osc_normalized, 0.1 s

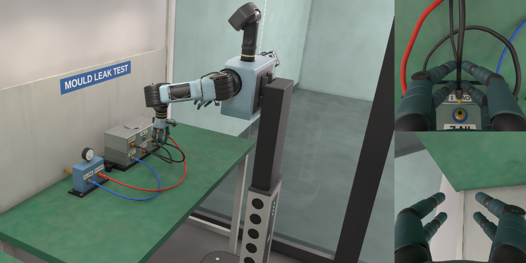R 456 -421 206, 60 -22 -77, 28 96 -5, 45, tips 19 -31 131, 19 31 131, -19 30 131, -19 -31 131. L 451 51 133, 0 0 -100, 0 100 0, 5, tips 19 8 132, 19 -12 132, -19 -13 131, -19 8 132. Base. Camera -483 1637 948, 39 -84 -38, -90 -44 7

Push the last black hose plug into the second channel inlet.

[0.000, 0.000, 0.000, 0.000, 0.000, 0.000, 0.19, 0.000, 0.000, 0.000, 0.000, 0.000, 0.000, 0.000, 0.000, 0.000, 0.000, 0.000, 0.000, 0.010, 0.006, 0.004, 0.010, -0.027, -0.001, 1.00, 0.000, 0.000, 0.000, 0.000, 0.000, 0.000, 0.000, 0.000, 0.000, 0.000, 0.000, 0.000, 0.000, 0.000, 0.000]
